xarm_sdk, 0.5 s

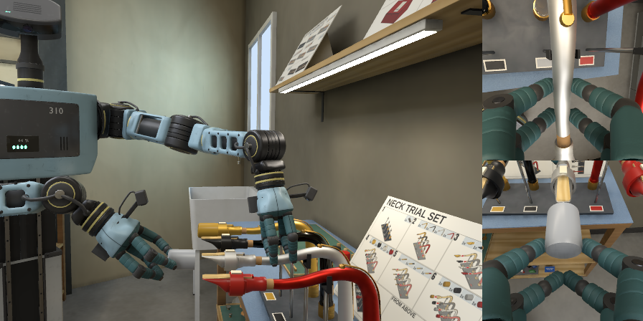R 566 72 180, 49 62 -61, 78 -63 0, 30, tips 19 -22 131, 19 24 131, -19 7 126, -19 -5 125. L 705 245 192, 27 -5 -96, 73 -64 24, 12, tips 19 14 130, 19 -14 131, -19 -13 130, -19 13 130. Base. Camera 1130 -303 427, -70 71 -7, 71 70 1
right.set_servo_cartesian([565.6, 72.2, 179.7, -179.8, -52.1, 51.1])
right.set_gripper_position(231)
right.move_thumb(19.0, -22.2, 130.8)
right.move_index(18.6, 24.4, 130.6)
right.move_middle(-18.6, 6.6, 126.0)
right.move_ring(-18.6, -5.1, 125.5)
left.set_servo_cartesian([705.4, 245.3, 191.7, 165.8, -7.6, 51.0])
left.set_gripper_position(90)
left.move_thumb(19.0, 13.7, 129.8)
left.move_index(18.6, -14.3, 130.8)
left.move_middle(-18.6, -13.1, 130.4)
left.move_ring(-18.6, 13.0, 130.1)
base.move(0.0, 0.0, 0.0)

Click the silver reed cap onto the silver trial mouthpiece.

right.set_servo_cartesian([590.6, 102.6, 174.8, -179.9, -51.6, 51.2])
right.set_gripper_position(113)
right.move_thumb(19.0, -0.2, 122.3)
right.move_index(17.6, -10.1, 115.1)
right.move_middle(-18.6, -5.9, 119.0)
right.move_ring(-18.6, 6.9, 118.5)
left.set_servo_cartesian([704.8, 244.5, 192.5, 165.7, -7.6, 51.0])
left.set_gripper_position(0)
left.move_thumb(18.9, -15.8, 111.8)
left.move_index(18.6, 28.5, 97.5)
left.move_middle(-18.6, 28.3, 97.6)
left.move_ring(-18.6, -28.3, 98.3)
base.move(0.1, 0.2, 0.0)
